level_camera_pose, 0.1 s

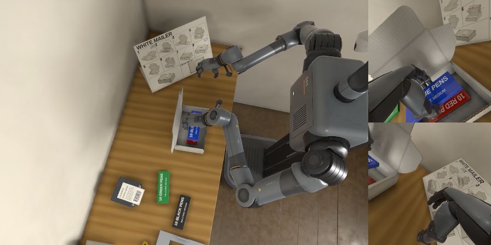R 121 1177 687, 0 100 0, -99 0 16, 70, tips 17 4 124, 28 90 125, 6 90 125, -16 90 121. L 47 1191 410, 0 100 0, 99 0 -16, 51, tips 17 -11 124, 26 -79 125, 6 -79 125, -15 -79 121. Base. Camera 1309, -1 94 33, 100 1 0
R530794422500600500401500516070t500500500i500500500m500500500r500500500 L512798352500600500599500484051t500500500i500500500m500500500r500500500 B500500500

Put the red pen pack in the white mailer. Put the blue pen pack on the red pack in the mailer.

Rt500499500 L512800353500600500599500484036t502488499i500507499m500504499r499501500
